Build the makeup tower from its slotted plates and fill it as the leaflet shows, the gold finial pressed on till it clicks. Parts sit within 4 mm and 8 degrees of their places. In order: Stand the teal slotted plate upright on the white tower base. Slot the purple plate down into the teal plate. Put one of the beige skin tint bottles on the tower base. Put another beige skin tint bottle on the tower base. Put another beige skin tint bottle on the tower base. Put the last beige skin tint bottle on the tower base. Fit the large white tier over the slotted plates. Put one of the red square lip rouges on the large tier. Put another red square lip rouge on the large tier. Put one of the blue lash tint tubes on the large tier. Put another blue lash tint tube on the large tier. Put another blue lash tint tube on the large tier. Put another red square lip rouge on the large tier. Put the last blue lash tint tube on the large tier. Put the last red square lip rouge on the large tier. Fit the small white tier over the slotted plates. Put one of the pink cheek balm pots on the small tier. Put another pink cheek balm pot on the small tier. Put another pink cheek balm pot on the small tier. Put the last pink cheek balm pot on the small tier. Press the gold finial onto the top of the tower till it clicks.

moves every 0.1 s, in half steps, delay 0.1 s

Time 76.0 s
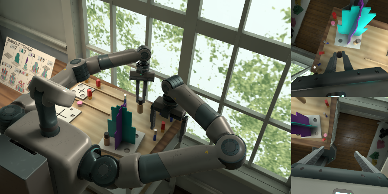C539 R530760510500600500586500450128e575706440 L503788593497596471401500512023e423738592

L495498417500552500500e522468486
L469500420500552500500e498476501
L447508427499552498500e478482514
L441528440497552499500e472494516
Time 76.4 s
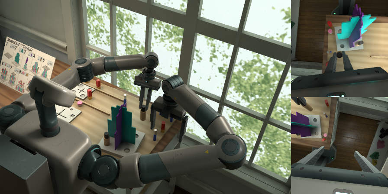C539 R530760510500600500586500450128e575706440 L505788580489596474408500539023e428734589

L451552458498550501500e482508509
L467574476498544501500e497528502
L481588489498536501500e509540496
L489586495500524500500e511546495
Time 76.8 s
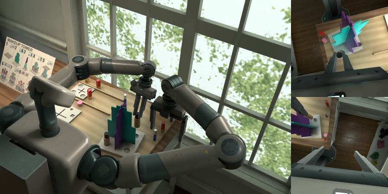C539 R530760510500600500586500450128e575706440 L498795572482596477422500563023e424734592

L494570499
L496552498
L497536499
L497522499
